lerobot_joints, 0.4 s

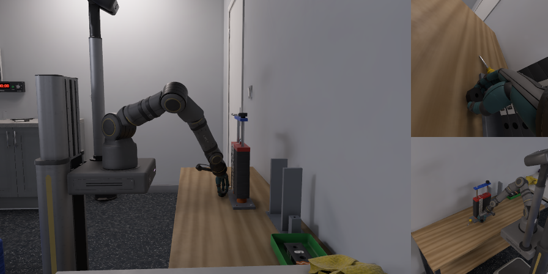R joints 31 60 42 109 -23 4 -46, 470 144 19, -1 0 -100, 53 85 0, 26, tips 13 21 104, 20 60 105, 5 59 105. Torso joints 528. Base. Camera 332 -1203 438, 5 99 -13, 100 -5 0
{"j1.pos": 30.9, "j2.pos": 60.2, "j3.pos": 42.2, "j4.pos": 109.4, "j5.pos": -23.5, "j6.pos": 3.8, "j7.pos": -45.8, "grip.pos": 32, "thumb_x.pos": 12.7, "thumb_y.pos": 20.8, "thumb_z.pos": 104.2, "index_x.pos": 20.1, "index_y.pos": 59.6, "index_z.pos": 105.3, "middle_x.pos": 5.3, "middle_y.pos": 59.0, "middle_z.pos": 105.1, "t1.pos": 528.0, "forward.pos": 0.0, "left.pos": 0.0, "turn_left.pos": 0.0}

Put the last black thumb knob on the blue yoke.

{"j1.pos": 31.8, "j2.pos": 57.9, "j3.pos": 43.4, "j4.pos": 110.8, "j5.pos": -22.9, "j6.pos": 4.7, "j7.pos": -45.2, "grip.pos": 14, "thumb_x.pos": 13.6, "thumb_y.pos": 30.9, "thumb_z.pos": 101.7, "index_x.pos": 19.3, "index_y.pos": 52.9, "index_z.pos": 104.1, "middle_x.pos": 5.3, "middle_y.pos": 53.6, "middle_z.pos": 103.7, "t1.pos": 528.0, "forward.pos": 0.0, "left.pos": 0.0, "turn_left.pos": 0.0}
